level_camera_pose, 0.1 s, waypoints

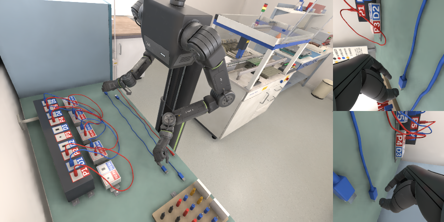R -275 705 965, -46 67 59, -79 -1 -61, 9, tips 12 24 104, 13 54 105, 6 37 62, -8 34 55, -18 33 50. L 118 706 461, 46 67 -59, 79 0 61, 13, tips 13 -21 104, 13 -57 106, 6 -37 62, -8 -33 56, -18 -32 50. Base. Camera 743, 12 64 76, 98 -18 0
R431676491454567559421499439009t500500500i500500500m500500500r500500500l500500500 L530676365546567441579500561013t500500500i500500500m500500500r500500500l500500500 B500500500

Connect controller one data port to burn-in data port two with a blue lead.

R431681491454567558421499439009t500500501r500500499l500500499 L530681365546567441579500561013t501500500i501500500r500499499 B500499500
